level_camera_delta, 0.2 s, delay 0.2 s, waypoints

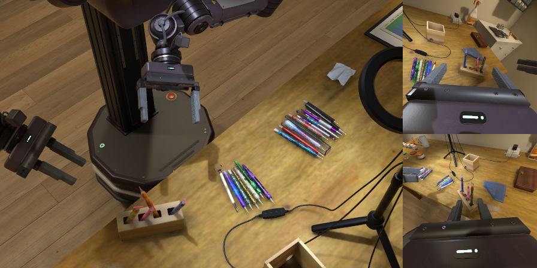R -264 796 534, 81 54 -23, -27 0 -96, 36. L -76 802 678, 8 41 -91, -92 -33 -23, 110. Camera 1776, -1 79 62, 100 1 0

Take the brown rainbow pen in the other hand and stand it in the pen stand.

done
